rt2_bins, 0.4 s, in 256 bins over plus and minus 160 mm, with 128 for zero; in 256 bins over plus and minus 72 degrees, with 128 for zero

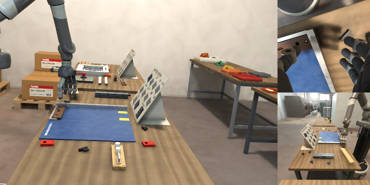R 483 50 77, 0 -1 -100, 64 77 -1, 97, tips 0 -67 176, 30 54 178, 0 54 178, -30 54 178. Base. Camera 44 -1709 541, 46 86 -23, 89 -46 9

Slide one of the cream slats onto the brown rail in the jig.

0 160 195 132 128 128 203 135 128 139 128 128 123 128 128 123 128 128 122 128 128 128 128
